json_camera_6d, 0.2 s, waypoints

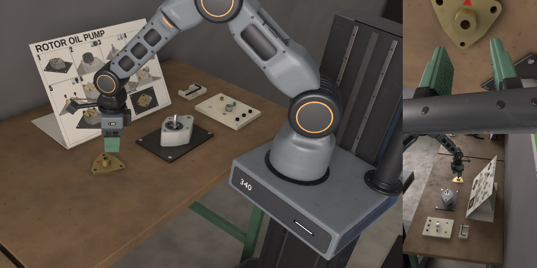R -238 20 1126, -12 83 55, -18 -56 81, 46. Base. Camera 737, 11 -83 -55
{"arm": {"position": [-0.238, 0.020, 1.126], "rotation": [-0.977, 0.003, -0.214, -0.179, -0.560, 0.809], "gripper": 0.046}, "base": [0.000, 0.000, 0.000]}

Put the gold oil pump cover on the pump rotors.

{"arm": {"position": [-0.243, 0.027, 1.128], "rotation": [-0.962, 0.036, -0.269, -0.243, -0.554, 0.796], "gripper": 0.046}, "base": [0.000, 0.000, 0.000]}
